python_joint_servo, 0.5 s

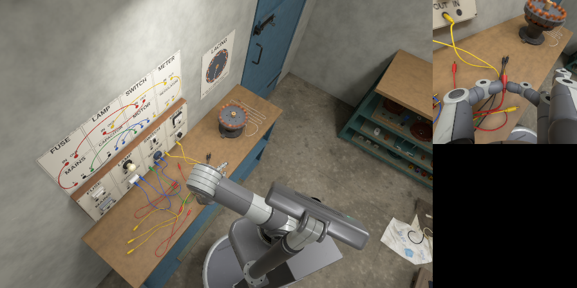R joints -56 51 -19 134 73 -47 105, 530 109 935, 72 -34 -61, -33 -93 14, 5, tips 0 -16 159, 30 106 172, 0 12 161, -30 94 176. Torso joints 886. Base. Camera -119 443 2381, 47 -26 -85, -38 -92 7
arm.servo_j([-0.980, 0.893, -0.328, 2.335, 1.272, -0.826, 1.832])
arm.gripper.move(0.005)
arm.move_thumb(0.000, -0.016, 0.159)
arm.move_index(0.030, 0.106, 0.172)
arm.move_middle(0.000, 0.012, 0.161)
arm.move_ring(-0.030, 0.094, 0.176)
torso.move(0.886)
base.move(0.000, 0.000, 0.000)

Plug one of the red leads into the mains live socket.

arm.servo_j([-0.844, 0.894, -0.366, 2.371, 1.070, -0.869, 1.938])
arm.gripper.move(0.000)
arm.move_thumb(0.000, -0.007, 0.154)
arm.move_index(0.030, 0.107, 0.171)
arm.move_middle(0.000, -0.002, 0.153)
arm.move_ring(-0.030, 0.093, 0.176)
